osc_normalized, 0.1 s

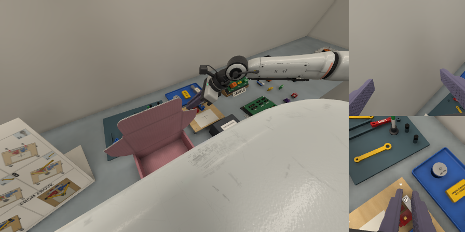R 423 -296 70, 36 35 -87, 69 -72 0, 18. L 407 295 513, 77 -58 -28, -63 -77 -13, 128. Base. Head -30 54. Camera 133 -37 509, 50 -30 -81, -51 -86 0

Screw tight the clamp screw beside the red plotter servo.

[0.001, 0.000, 0.009, -0.005, 0.005, 0.028, 0.65, 0.000, 0.000, 0.000, 0.000, 0.000, 0.000, -1.00, 0.000, 0.000, 0.000, 0.000, 0.000]
